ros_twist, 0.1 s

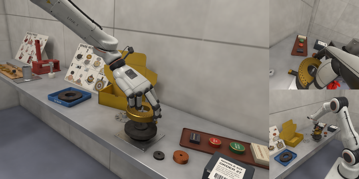R 622 -379 932, 26 -7 -96, -21 -98 2, 128, tips 21 -7 178, 33 143 179, 8 142 178, -15 61 80, -31 60 72. Camera -5 -717 1285, 80 49 -36, 54 -84 7

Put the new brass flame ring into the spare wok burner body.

twist: {linear: {x: 0.006, y: 0.001, z: -0.142}, angular: {x: 0.00, y: 0.00, z: 0.00}}
gripper: {position: 0.113}
thumb: {thumb_x: 0.000, thumb_y: 0.000, thumb_z: 0.000}
index: {index_x: 0.000, index_y: 0.000, index_z: 0.000}
middle: {middle_x: 0.000, middle_y: 0.000, middle_z: 0.000}
ring: {ring_x: 0.000, ring_y: 0.000, ring_z: 0.000}
little: {little_x: 0.000, little_y: 0.000, little_z: 0.000}
